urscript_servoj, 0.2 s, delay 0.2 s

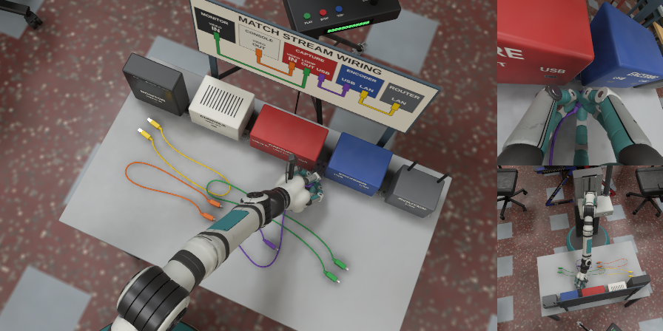R joints 13 53 87 53 -15 66, 807 -232 24, 67 -38 -64, -64 -73 -24, 11, tips 0 -13 144, 8 -3 142, 7 10 143, -6 14 144, -11 -7 144. Torso joints 664. Base. Camera 388 -238 1403, 27 13 -95, 43 -91 0
servoj([0.2337, 0.9226, 1.5243, 0.9327, -0.2661, 1.1511])
rq_move(238)
set_thumb([0.000, -0.013, 0.144])
set_index([0.008, -0.003, 0.142])
set_middle([0.007, 0.010, 0.143])
set_ring([-0.006, 0.014, 0.144])
set_little([-0.011, -0.007, 0.144])
set_torso([0.664])
set_base([0.000, 0.000, 0.0000])

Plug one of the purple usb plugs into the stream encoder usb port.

servoj([0.2327, 0.9125, 1.5295, 0.9480, -0.2639, 1.1361])
rq_move(255)
set_thumb([0.000, -0.011, 0.142])
set_index([0.004, -0.001, 0.140])
set_middle([0.004, 0.005, 0.140])
set_ring([-0.003, 0.005, 0.140])
set_little([-0.004, -0.001, 0.140])
